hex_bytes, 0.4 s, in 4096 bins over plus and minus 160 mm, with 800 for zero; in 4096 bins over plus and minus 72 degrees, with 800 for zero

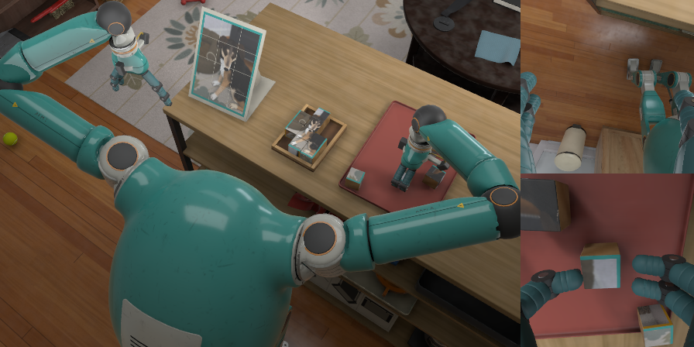R 334 1135 675, -1 100 -1, -58 -1 -82, 42, tips 0 -30 130, 12 29 131, -12 29 131. L -343 948 829, 0 100 0, 90 0 -43, 126, tips 0 75 145, 12 -74 147, -12 -74 147. Base. Camera 1191, -4 85 52, 100 5 0

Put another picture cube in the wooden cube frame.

7877A4817800800800AB2800800800800800800800800800800800800800800800000800800800800800800800800800800800800
